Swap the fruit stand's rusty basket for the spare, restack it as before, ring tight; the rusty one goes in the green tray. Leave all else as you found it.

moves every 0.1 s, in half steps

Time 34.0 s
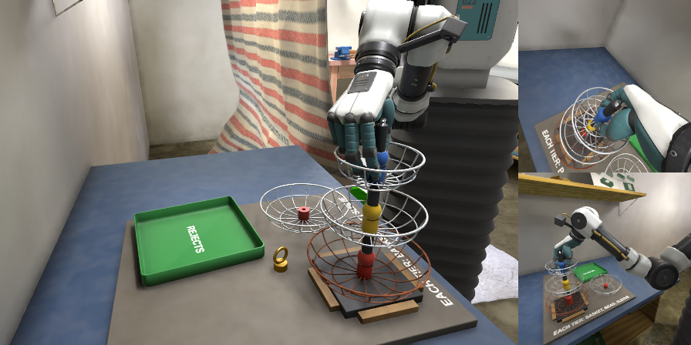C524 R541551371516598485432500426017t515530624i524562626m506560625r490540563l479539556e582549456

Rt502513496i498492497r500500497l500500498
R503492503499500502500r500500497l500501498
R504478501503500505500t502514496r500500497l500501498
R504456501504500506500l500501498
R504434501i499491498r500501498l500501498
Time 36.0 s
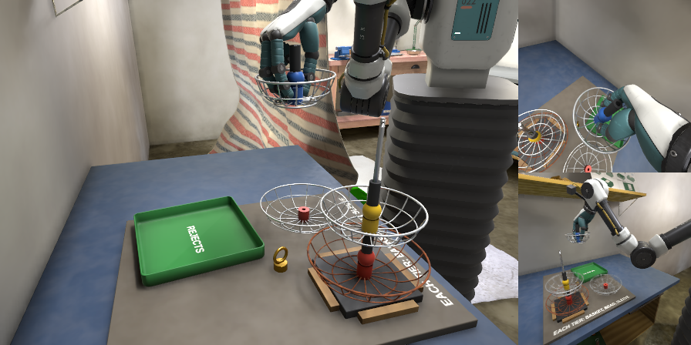C524 R511527392508598483410500457016t515530624i524562626m505560625r489543556l478542551e558541457

R463568589500532500500
R467570588500532500500
R472572588500532500500
R474572588502532501500
R477572589502530501500
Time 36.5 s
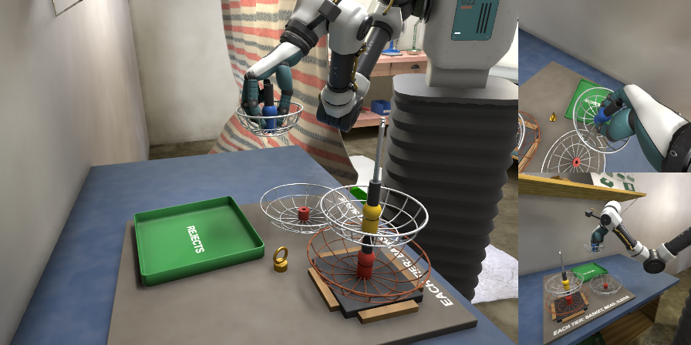C524 R503545414503598482401500483016t515530624i524562626m505560625r489543556l478542551e550555480

R481574591500530500500
R481576591500530500500
R482576589500530500500
R482576587500530500500
R484578587500532500500
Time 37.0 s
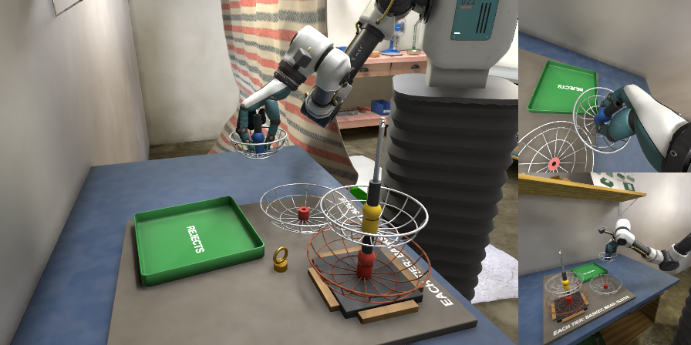C524 R497565435498598482400500508016t515530624i524562626m505560625r489543556l478542551e543559511

R483580585500534500500
R484584583500536500500
R486586577500532500500
R488588570500526500500
R490588558500520500500
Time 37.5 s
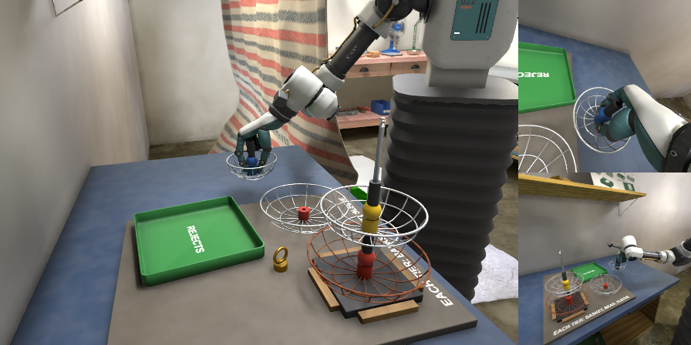C524 R493586454494598483406500534016t515530624i524562626m505560625r489543556l478542551e543557532

R492582544500516500500
R498562527500512500500
R500538513499508502500
R503522505
R501512503t501510497i499493497m500496498
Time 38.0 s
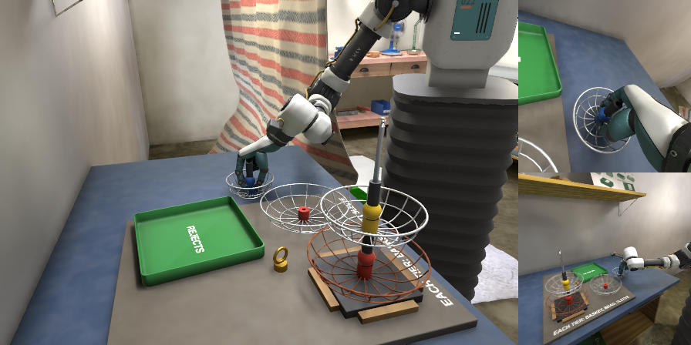C524 R492601459492598483410500543016t515530624i524562626m505560625r489543556l478542551e548560535

R501504503t500502500i500498500m500499500
Rt500499500i500502500m500502500
Rt500497500i500504500m500504500
Rt500494500i500508500m500508500r500499501l500500501
Rt501494500i499508500m500508500r500498504l501498503
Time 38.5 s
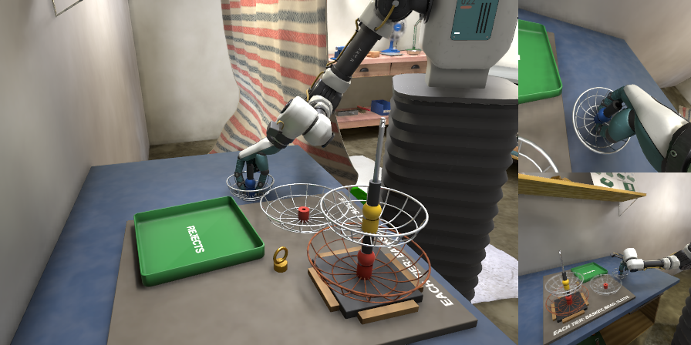C524 R492602459492598483410500543024t514526624i524566626m505564625r489543556l478542551e549560535

Rt501497500i500504500r500499503l501497504
Rt501500500m501502500r500499506l500499504
Rt500501500l500500503
Rl500500503
Rr500500502
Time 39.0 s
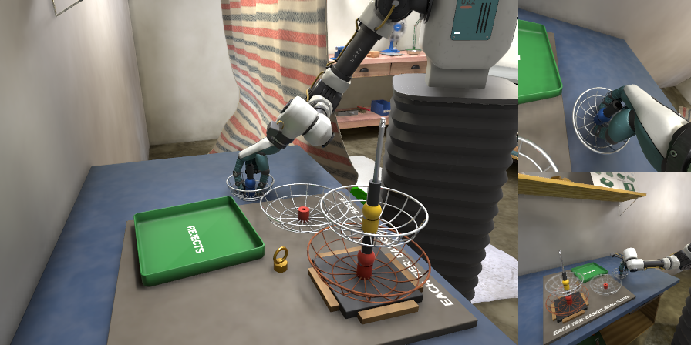C524 R492601459492598483410500543031t515524624i524570626m506570625r490541563l478540558e549560535

Rr500500502
Ri500499499l501500501
Rr500500502l501500501
hold
Rr500499501l500500501
R501498504
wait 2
R501498503
hold
Rt500498500i500502500m500502500
R501486504
